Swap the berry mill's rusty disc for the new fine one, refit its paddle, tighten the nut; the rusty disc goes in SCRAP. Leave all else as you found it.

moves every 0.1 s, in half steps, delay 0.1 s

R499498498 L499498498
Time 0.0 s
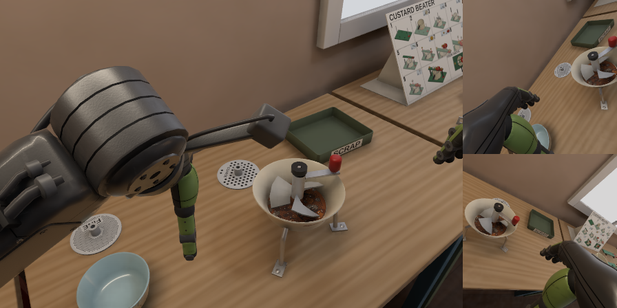C539 R572579329500600499482501598096t515488623i521606624m504606625r487607622l472604602e645560287 L477574318499600500517500401096t515512623i521394624m504394625r487393622l472396602e421555256

B502498505
B506492517
B513485532
B519478547
B524473558
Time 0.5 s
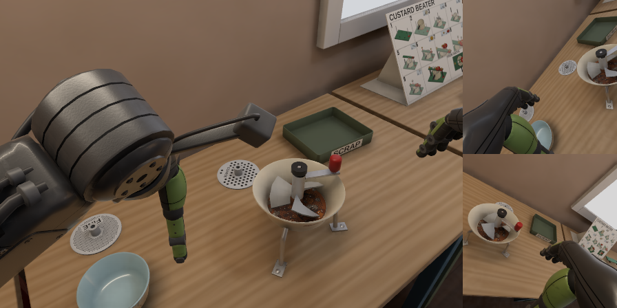C539 R567578334501600500475500597096t515488623i521606624m504606625r487607622l472604602e644560296 L473574317500600500524500403096t515512623i521394624m504394625r487393622l472396602e422555253

B527470565
B528469567
R499498498 B527470566
B525473561
B521477551
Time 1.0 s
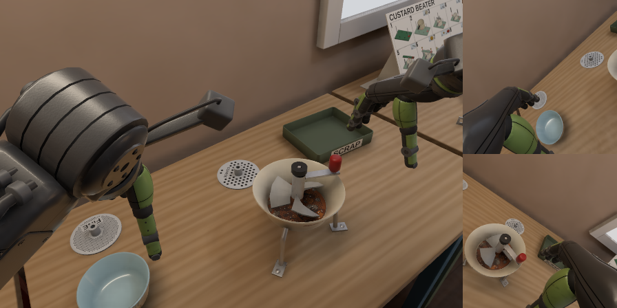C539 R551579355501600499454501589096t515488623i521606624m504606625r487607622l472604602e632560336 L462574317499600499545500411096t515512623i521394624m504394625r487393622l472396602e427555241

B515482538
B509489523
L501496493
hold
hold
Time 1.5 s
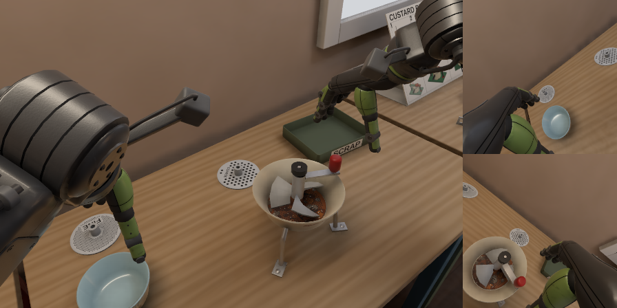C539 R539579364501600499444501583096t515488623i521606624m504606625r487607622l472604602e622560356 L456574315500600499556500417096t515512623i521394624m504394625r487393622l472396602e431555235

hold
hold
hold
hold
hold
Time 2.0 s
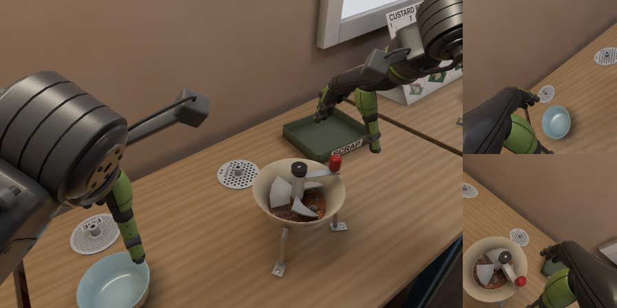C539 R539579364501600499444501583096t515488623i521606624m504606625r487607622l472604602e622560355 L456574315500600499556500417096t515512623i521394624m504394625r487393622l472396602e431555236

hold
hold
Li501500500r500513502l500503502
Li502500500m501500500r500546492l502524507
Li502500500m502500500r502561468l506556494
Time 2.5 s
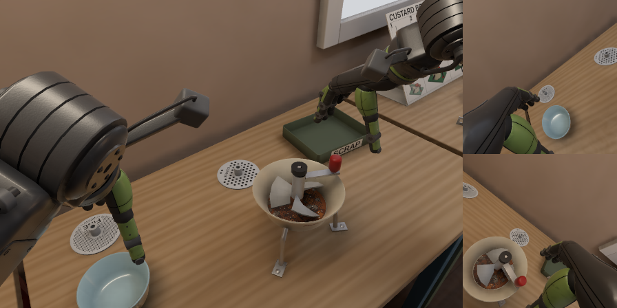C539 R539579364501600499444501583096t515488623i521606624m504606625r487607622l472604602e623560355 L456574315500600499556500417096t515512623i522395624m504394625r487402623l472398604e431555236

Lr503548450l507560465
Lr502520456l504536454
Ll501508468
Ll500499486
Lr500499497
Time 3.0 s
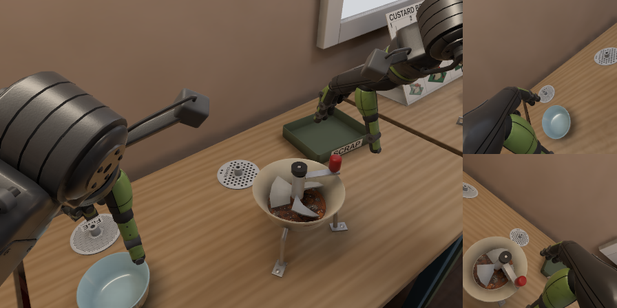C539 R539579364501600499444501583096t515488623i521606624m504606625r487607622l472604602e623560355 L456574315500600499556500417096t515512623i523394624m506394625r490460568l478461564e431555236

Ll501500498
Ri501500500r500487501l500497502 Ll501500499
Ri502500500m501500500r500460494l502476507
Ri502500500m502500500r502440468l506444494
Rm502500500r503451451l507440465
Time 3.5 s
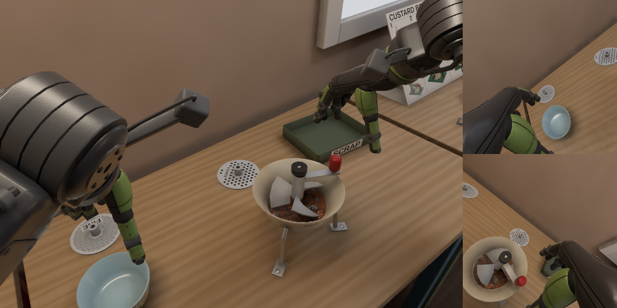C539 R539579364501600499444501583096t515488623i522605624m504606625r487588622l472597606e623560355 L456574315500600499556500417096t515512623i523394624m506394625r490460566l479461560e431555236

Rr503477455l504464454
Rl501492468
Rl500501486
Rr500500497
Rl501500497e503490497
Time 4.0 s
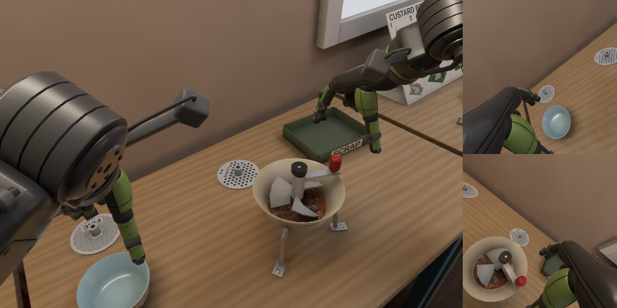C539 R539579364501600499444501583096t515488623i523606624m506606625r490540568l478539563e623560355 L456574315500600499556500417096t515512623i523394624m506394625r490460566l479461560e431555236

Re513474490
Re516466486
Re515464485
Re517464484
Re512464483
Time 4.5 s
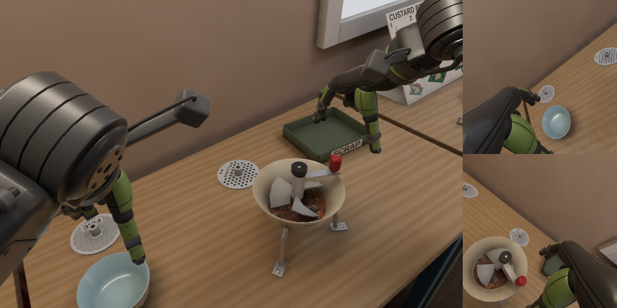C539 R539579363501600499444501583096t515488623i523606624m506606625r490540566l479539560e626553353 L456574315500600499556500417096t515512623i523394624m506394625r490460566l479461560e431555236

Re512466483
Re510468482
hold
hold
hold
